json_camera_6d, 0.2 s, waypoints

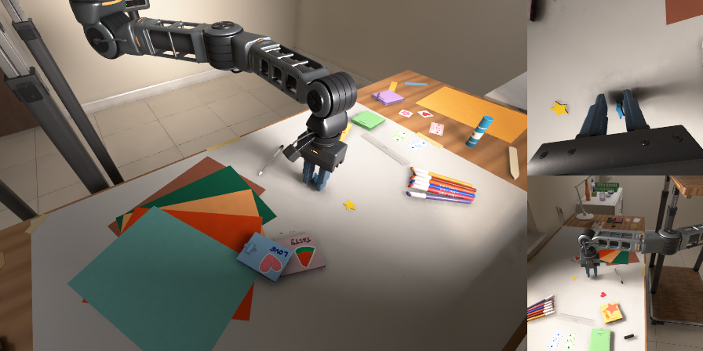R 124 13 620, 1 71 71, -74 -47 48, 28. Camera 468, -2 -71 -71
{"arm": {"position": [0.124, 0.013, 0.620], "rotation": [-0.674, 0.525, -0.519, -0.738, -0.472, 0.481], "gripper": 0.028}}

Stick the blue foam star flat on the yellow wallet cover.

{"arm": {"position": [0.124, 0.012, 0.618], "rotation": [-0.674, 0.525, -0.519, -0.738, -0.472, 0.482], "gripper": 0.030}}
